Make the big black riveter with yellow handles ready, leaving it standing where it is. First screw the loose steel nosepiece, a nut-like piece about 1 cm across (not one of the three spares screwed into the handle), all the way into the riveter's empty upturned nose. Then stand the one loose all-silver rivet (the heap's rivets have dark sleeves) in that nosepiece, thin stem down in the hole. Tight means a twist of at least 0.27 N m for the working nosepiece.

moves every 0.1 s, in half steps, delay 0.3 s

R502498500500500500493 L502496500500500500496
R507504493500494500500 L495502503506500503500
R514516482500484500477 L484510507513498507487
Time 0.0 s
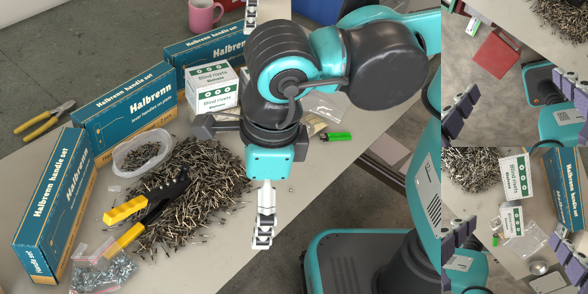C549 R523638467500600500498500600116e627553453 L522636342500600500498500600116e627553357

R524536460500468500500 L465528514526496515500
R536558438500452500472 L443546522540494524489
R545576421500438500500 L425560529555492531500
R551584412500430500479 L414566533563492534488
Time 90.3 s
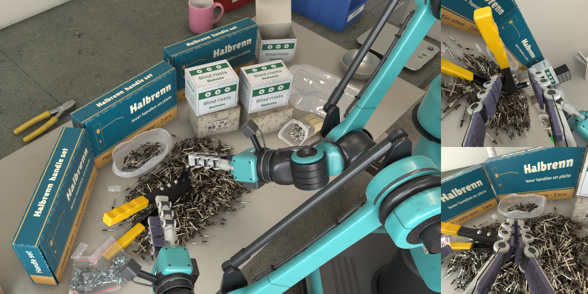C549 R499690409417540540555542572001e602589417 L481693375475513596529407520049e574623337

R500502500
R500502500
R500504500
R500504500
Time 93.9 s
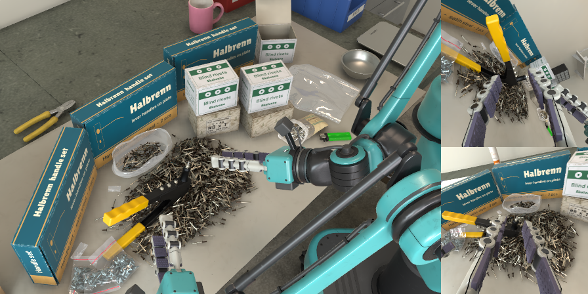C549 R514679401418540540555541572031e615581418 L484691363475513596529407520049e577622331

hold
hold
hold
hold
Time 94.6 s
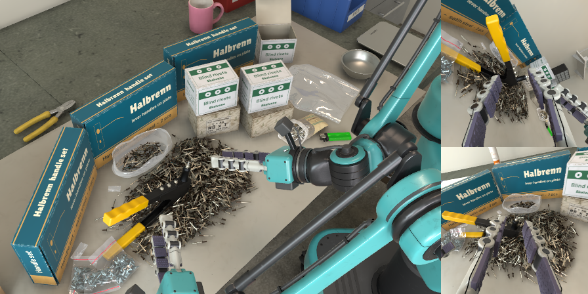C549 R514679401418540540555541572031e615581417 L484691363475513596529407520049e576622331

done
